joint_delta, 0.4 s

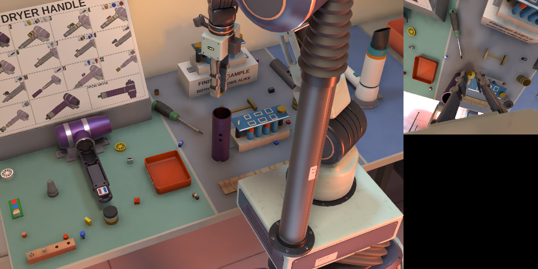R joints -27 25 -27 114 17 44 -44, 465 42 164, 1 1 -100, 57 -82 0, 22. Torso joints 345. Base. Camera -633 562 1125, 67 -29 -68, -39 -92 0

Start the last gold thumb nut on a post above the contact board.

R536466538543464479343478 B500500500
